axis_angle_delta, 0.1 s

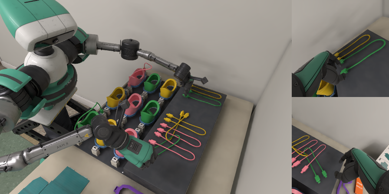R 577 -253 119, 6 28 -96, 98 -19 1, 17, tips 15 24 124, 15 69 125, 7 44 75, -10 41 66, -21 40 59. L 686 227 33, 0 0 -100, -24 -97 0, 12, tips 15 -28 124, 15 -66 125, 6 -44 74, -10 -40 66, -21 -40 59. Base. Camera 669 -616 740, -18 72 -67, 97 25 0

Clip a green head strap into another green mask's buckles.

right position: 0.0 0.0 0.0; gripper: 1.7; thumb: 0.0 0.0 0.0; index: 0.0 0.0 0.0; middle: 0.0 0.0 0.0; ring: 0.0 0.0 -0.1; little: 0.0 0.0 0.0
left position: -0.1 -0.1 -1.2; rotation: -0.19 0.75 -0.63 0.4; gripper: 1.2; thumb: 0.0 0.0 0.0; index: 0.0 0.0 0.0; middle: 0.0 0.0 0.0; ring: 0.0 0.0 0.0; little: 0.0 0.0 0.0
base: 0.0 0.0 0.0
